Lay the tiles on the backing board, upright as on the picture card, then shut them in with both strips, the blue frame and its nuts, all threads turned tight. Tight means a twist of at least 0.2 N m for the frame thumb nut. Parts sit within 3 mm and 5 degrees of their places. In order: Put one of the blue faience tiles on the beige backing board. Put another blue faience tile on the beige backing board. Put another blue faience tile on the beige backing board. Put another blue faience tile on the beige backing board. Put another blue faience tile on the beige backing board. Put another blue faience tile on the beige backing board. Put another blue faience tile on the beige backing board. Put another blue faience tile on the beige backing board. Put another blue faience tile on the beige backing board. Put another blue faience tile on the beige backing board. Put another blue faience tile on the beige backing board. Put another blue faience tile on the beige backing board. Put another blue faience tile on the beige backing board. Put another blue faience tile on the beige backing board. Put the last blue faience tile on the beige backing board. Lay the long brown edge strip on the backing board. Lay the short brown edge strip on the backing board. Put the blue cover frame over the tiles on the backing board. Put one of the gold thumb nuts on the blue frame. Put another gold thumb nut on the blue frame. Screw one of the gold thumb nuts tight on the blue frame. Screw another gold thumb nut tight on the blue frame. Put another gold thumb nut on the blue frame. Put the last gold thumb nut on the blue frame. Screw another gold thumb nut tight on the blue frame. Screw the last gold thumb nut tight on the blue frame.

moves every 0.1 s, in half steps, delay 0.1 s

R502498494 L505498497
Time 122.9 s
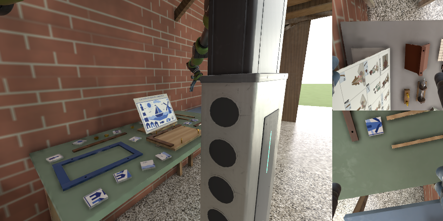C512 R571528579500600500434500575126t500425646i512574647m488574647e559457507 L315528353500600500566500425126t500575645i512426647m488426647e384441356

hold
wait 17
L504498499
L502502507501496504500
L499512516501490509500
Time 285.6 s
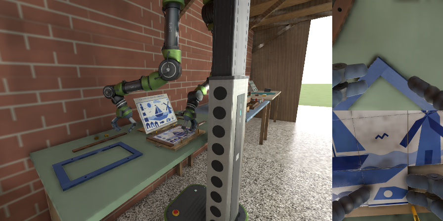C512 R534586473501600500566500575042t500471628i512530631m488530631e602487535 L436573454489599503597511480048t500533629i512468631m488468630e505491436

Ri500502500m500503500
R501502498i500502500m500502500
Rt500497501
hold
Rt500497501
hold
Rt500497502
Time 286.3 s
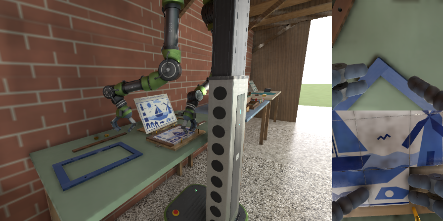C512 R534586472500600499565500576047t500468628i512532631m488532631e602487535 L436573454489599503597511480048t500533629i512468631m488468630e505491436

hold
R502500501 Lt500496500i500504499m500504500
R502494501 L500500500500502500500t500488500i500512499m500512500
R502486501t500497501 L497502501
R500466500t500499500 L490504505500504500500t500497499i500502499m500502499
R500450500 L479508512500508500500t500491495i500508497m500507497
R496446505500502500500t500501500 L461510521498514499500t500498499i500501500m500502500
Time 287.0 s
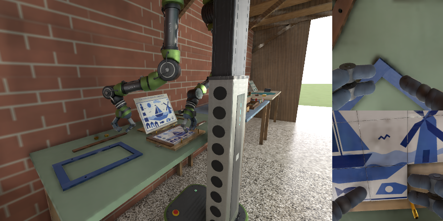C512 R533581472501600499565500576049t500466630i512533631m488532631e603487536 L435574455490599503597511479030t500524629i512477630m488477630e504491436

R488450511502504501500 L448510529497518497500t500490496i500508498m500508498
R471446524503506499500i500500499 L434506539496524494500t500501503i500501502m500500502
R453438539503510497500m500500499 L429502548497530490500t500497500i500503500m500502500
R435426554503512497500 L438498553496534488500t500504503i500498502m500498502
R425416565503512499500 L455496552496534488500i500499501
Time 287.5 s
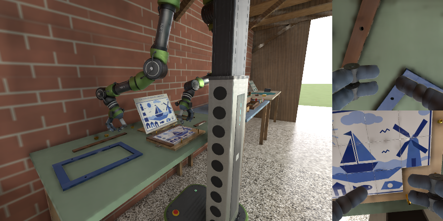C512 R527568478502600500569498573048t500467630i512532631m488532631e607486535 L422576463495600502592506461019t500518628i512482630m488482630e487489442

R421410570503508499500 L471488555496536492500
R422408575502506501500 L478482558497536495500
R422406579502504501500 L487480551499528497500
R426408582 L492484537500520500500
R426410587500500500500 L497490520500512500500
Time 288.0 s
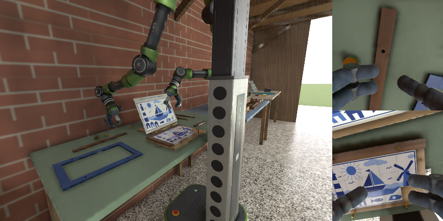C512 R509547495502600501573498568048t500467630i512532630m488532630e607487523 L415573476500600500579500439023t500521629i512481631m488481631e473483452

R427412589500498500500 L499494510
R430414594499496502500 L501496503500502500500
R432420600501492503500
R434426607501490503500 L502498501
R435434611504488501500
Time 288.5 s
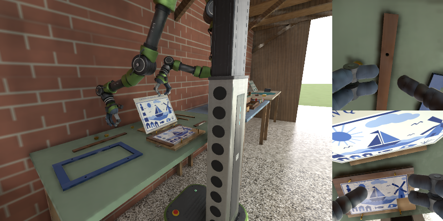C512 R492528517501600500571500571048t500467630i512532630m488532630e590491516 L415572478500600500576500436023t500521629i512481631m488481631e472483453

R438448614504486501500
R442464615504486501500
R451486614502486501500
R459510609502486501500
R472542602500486500500
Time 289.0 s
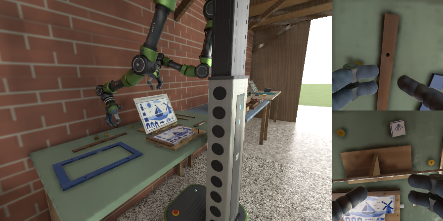C512 R479520543500600501563499578048t500467630i512532630m488532630e568490523 L414572478500600500576500436023t500521629i512481631m488481631e472483453

R482568595501486498500
R496594587499488497500
R505610580498490499500 L503498499
R514622572
R521626564500494500500
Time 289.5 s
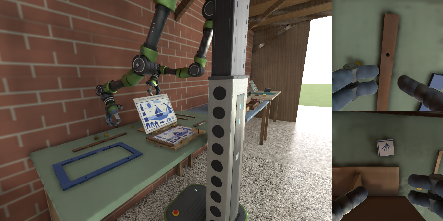C512 R476539564501600499555500584048t500467630i512532630m488532630e558487532 L415572478500600500576500436023t500521629i512481631m488481631e472483453

R526628560500496500500
R528624554
R526608549501500503500
R520586541
R514556528
